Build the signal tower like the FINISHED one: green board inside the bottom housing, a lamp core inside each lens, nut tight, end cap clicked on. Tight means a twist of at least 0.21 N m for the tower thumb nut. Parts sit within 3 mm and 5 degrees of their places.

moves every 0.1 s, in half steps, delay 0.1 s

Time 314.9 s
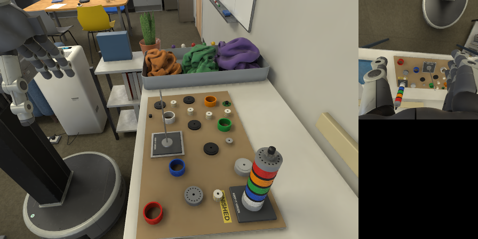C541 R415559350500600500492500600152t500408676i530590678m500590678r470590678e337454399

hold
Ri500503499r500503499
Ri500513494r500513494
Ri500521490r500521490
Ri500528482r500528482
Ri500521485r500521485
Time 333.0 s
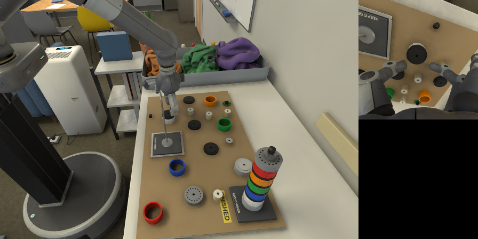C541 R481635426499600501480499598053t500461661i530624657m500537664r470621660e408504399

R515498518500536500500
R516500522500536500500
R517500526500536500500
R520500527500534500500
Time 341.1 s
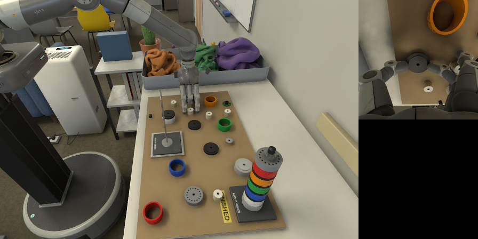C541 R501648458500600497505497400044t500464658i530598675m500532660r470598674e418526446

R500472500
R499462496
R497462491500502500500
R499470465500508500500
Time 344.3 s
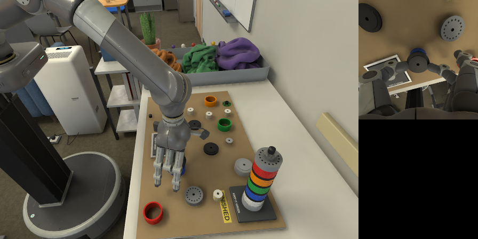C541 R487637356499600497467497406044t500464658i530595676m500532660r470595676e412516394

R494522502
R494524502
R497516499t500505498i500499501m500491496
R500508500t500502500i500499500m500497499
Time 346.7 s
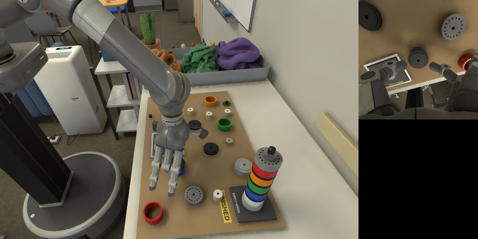C541 R486637356499600497467497406053t500461662i530625657m500537664r470622659e411515395

R500468500
R498448501
R498440501e485466499
R500446500
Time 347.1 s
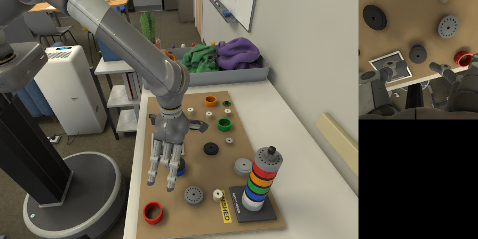C541 R486627356500600497467497406053t500461662i530625657m500537664r470622659e409508395

R499464498
R500484500
R501496502
hold
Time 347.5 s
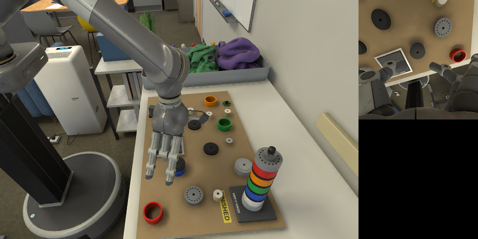C541 R486622356499600497467497406053t500461662i530625657m500537664r470622659e408506396

hold
B501500500
B509500500
B523500500
B537500500
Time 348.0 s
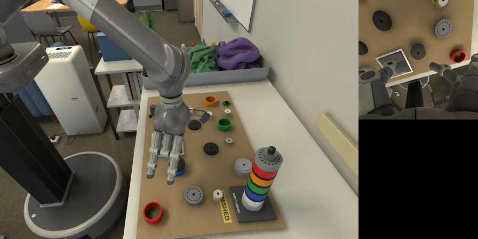C541 R490621356500600497467497406053t500461662i530625657m500537664r470622659e412506396

B548500500
B554500501
B553500501
B547500500
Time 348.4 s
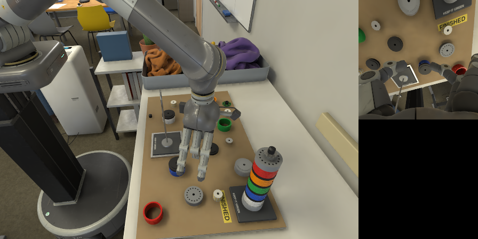C541 R513622359499600497467497406053t500461662i530625657m500537664r470622659e435506398

B537500500
B523500500
hold
hold
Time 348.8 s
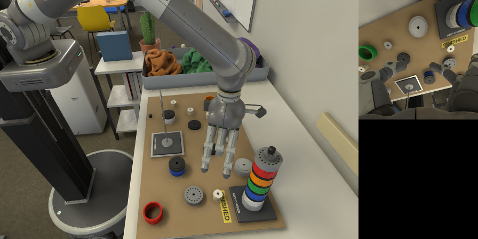C541 R525622360499600497467497406053t500461662i530625657m500537664r470622659e446506399

R493506511500488500500m500500499 B500500500
R494520525500476500500
R491536543500472500500
R484542552500472500500
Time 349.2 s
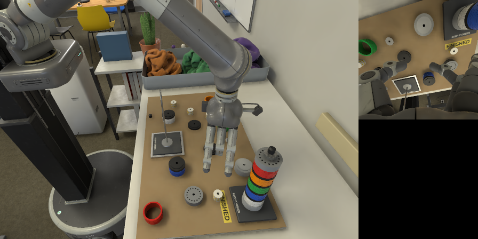C541 R523626365499600497481497402053t500461662i530625657m500537664r470622659e446505401

R480548553500472500500
R484550552500472500500
R488538540498472501500
R490520527500476500500
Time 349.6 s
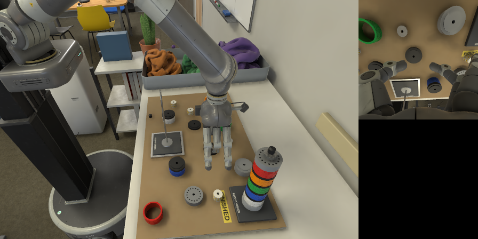C541 R519636376500600496503496400053t500461662i530625657m500537664r470622659e447505404

R494510513500486500500
hold
hold
R500500500
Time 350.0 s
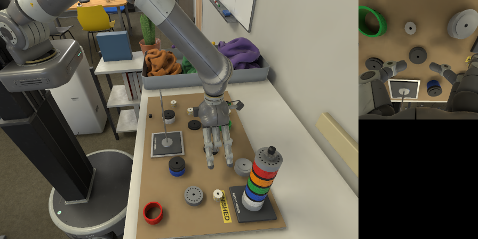C541 R518637378500600496510496401053t500461662i530625657m500537664r470622659e447504404

hold
hold
R500518500
R500536500
R501544497
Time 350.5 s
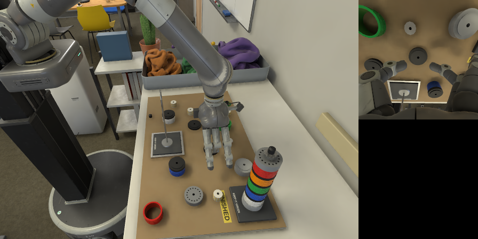C541 R518642378500600496509497401053t500461662i530625657m500537664r470622659e448507403

R503542497
R500534500
R498526501t500503497m500495497r500503497
R500516500t500505496
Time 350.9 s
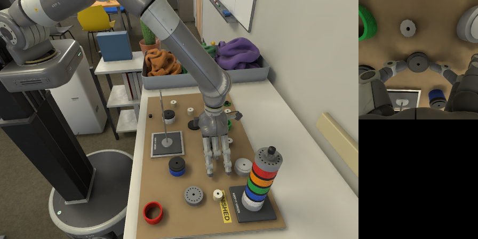C541 R519649378500600497509497400053t500461662i530625657m500537663r470622659e450512403

R501516497m500495497
Rt500502500m500501500r500503497
Rt500501502i500498502m500497499r500502498
R499504496i500495504m500496500r500499500
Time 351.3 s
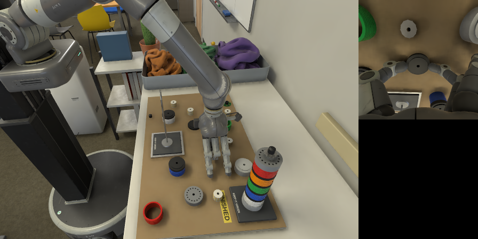C541 R519650378500600497509497400049t500462658i530625657m500534661r470621660e450513403

R499500496t500503501i500494505m500495498r500499501
R499500498t500505498m500495498r500499501
R499498498i500494505m500495498
Ri500494505m500496499r500499500
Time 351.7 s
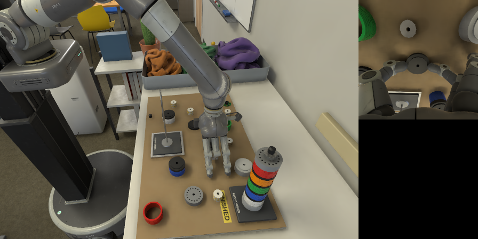C541 R519650378500600497509497400047t500462659i530619662m500532660r470618663e450513403

R500498500
R500498500m500494498r500499501
R500496500t500504499m500493498r500494504
R500496500t500505498i500499501r500492506
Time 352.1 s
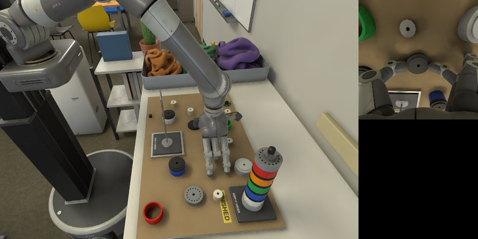C541 R519649377500600496509496401046t500464658i530614666m500533660r470617664e450512403

R500496500i500498501m500492497r500495504
R500496500t500506498m500491497r500494504
R500496500
R500494500t500506498i500495503m500489496r500498501
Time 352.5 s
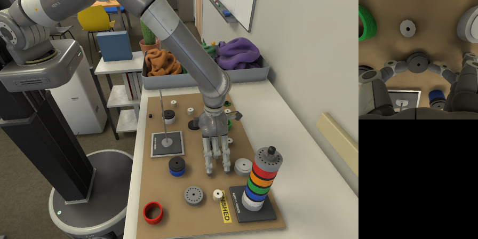C541 R519648377500600496509496401045t500464658i530611668m500533660r470610669e450512403

R500494500t500507498i500492505m500488495r500497502
R500496500i500492505r500495503
Ri500492504
hold
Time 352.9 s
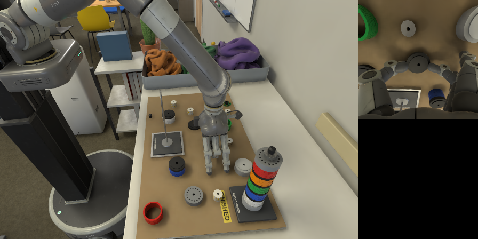C541 R519648377500600496509496401045t500464658i530603672m500533660r470604672e450511403

Ri500495503r500497501
R500498500i500494503r500497501
R497486503500496500500
R494474508500490500500i500497501r500496502
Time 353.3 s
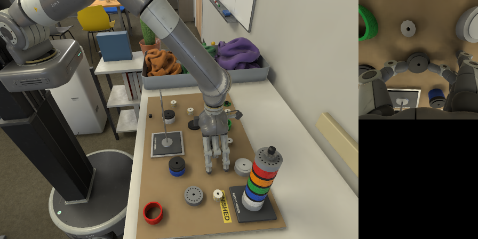C541 R518646378500600496511496401045t500464658i530596676m500533660r470600674e449510403

R491470518500480500500i500498501r500495502
R492472528500470500500
R500476538500466500500
R510480543501464502500e492486503
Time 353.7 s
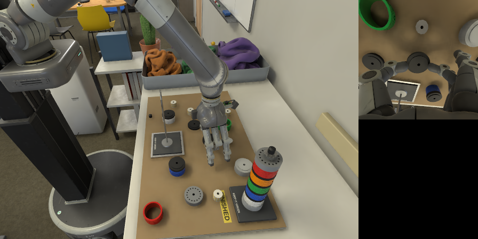C541 R517640384502600496531496405045t500464658i530595677m500533660r470595676e447504405

R521484546501464502500e499498504
R533488548500466500500
R546490556500466500500
R554494560501468502500
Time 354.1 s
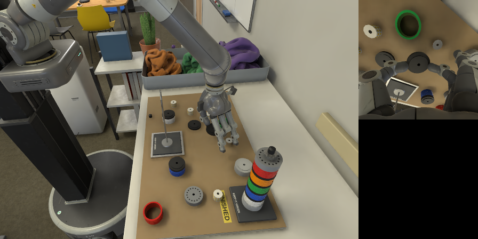C541 R523638393502600497552496415045t500464658i530595677m500533660r470595676e447504406

R553496558502468499500
R546496550502466499500
R533496537500466500500
R525498523499472498500
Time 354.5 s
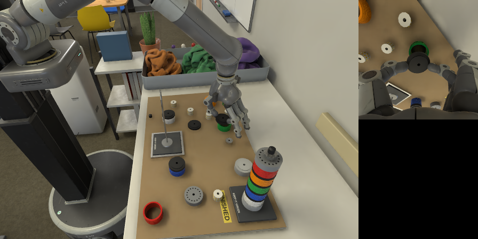C541 R534636406502600498575497434045t500464658i530595677m500533660r470595676e452511412

R513500513500484500500
R503500503500494500500
hold
R500500500
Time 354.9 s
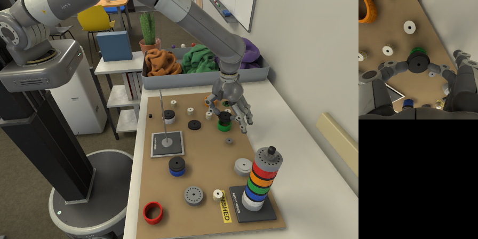C541 R536636407503600498580497440045t500464658i530595677m500533660r470595676e452512412

hold
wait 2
R497514499493500492500
R495526497486500484500
R496526499489500485500
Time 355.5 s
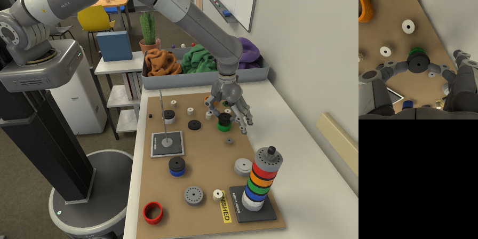C541 R536640407509599493579489440045t500464658i530595677m500533660r470595676e452510414

R497520499495500491500t500505499m500490496
Rt500502500m500497499
Rt500499501m500501500
Rt500498503m500502500
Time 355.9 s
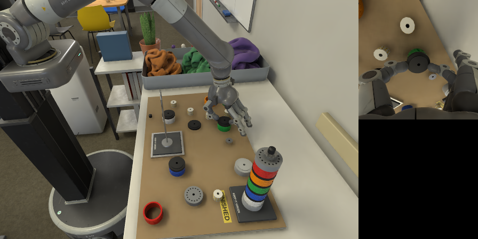C541 R536642407512599491579485440046t500464658i530595677m500533661r470595676e452510416

Rt500497505m500504502
Rm500503502
Rt500499501i500515492m500503504r500514493
Ri500519490r500520489
Ri500519489r500522486
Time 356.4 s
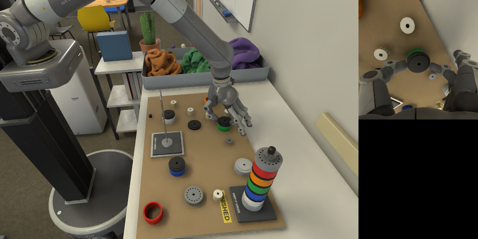C541 R536642407512599491579485440052t500461662i530597676m500537663r470597675e452510416

Ri500514490r500516489
R498500501t500499500i500509493r500511491
R498498501t500499501i500508493r500507494
R498496501i500507494r500503497
